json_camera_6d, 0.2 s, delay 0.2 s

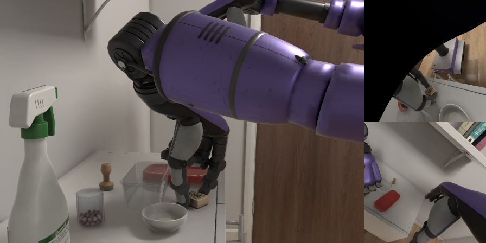R 98 -158 1101, -1 98 17, -99 -3 10, 168, tips 26 -18 216, 37 182 218, 7 183 219, -22 184 213, -49 181 180. L 19 145 809, -12 95 29, -72 12 -69, 13, tips 37 -51 219, 36 -111 220, 9 -70 112, -16 -58 116, -31 -51 144. Camera 312, 1 -99 -17
{"right": {"position": [0.098, -0.158, 1.101], "rotation": [-0.106, 0.171, -0.980, -0.994, -0.026, 0.103], "gripper": 0.168, "thumb": [0.026, -0.018, 0.216], "index": [0.037, 0.182, 0.218], "middle": [0.007, 0.183, 0.219], "ring": [-0.022, 0.184, 0.213], "little": [-0.049, 0.181, 0.180]}, "left": {"position": [0.019, 0.145, 0.809], "rotation": [0.685, 0.293, -0.667, -0.718, 0.116, -0.686], "gripper": 0.013, "thumb": [0.037, -0.051, 0.219], "index": [0.036, -0.111, 0.220], "middle": [0.009, -0.070, 0.112], "ring": [-0.016, -0.058, 0.116], "little": [-0.031, -0.051, 0.144]}}

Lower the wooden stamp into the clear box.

{"right": {"position": [0.098, -0.158, 1.101], "rotation": [-0.106, 0.171, -0.980, -0.994, -0.026, 0.103], "gripper": 0.168, "thumb": [0.026, -0.018, 0.216], "index": [0.037, 0.182, 0.218], "middle": [0.007, 0.183, 0.219], "ring": [-0.022, 0.184, 0.213], "little": [-0.049, 0.181, 0.180]}, "left": {"position": [0.019, 0.129, 0.806], "rotation": [0.685, 0.293, -0.667, -0.718, 0.116, -0.687], "gripper": 0.000, "thumb": [0.039, -0.058, 0.218], "index": [0.036, -0.107, 0.219], "middle": [0.009, -0.070, 0.112], "ring": [-0.016, -0.057, 0.118], "little": [-0.028, -0.051, 0.142]}}
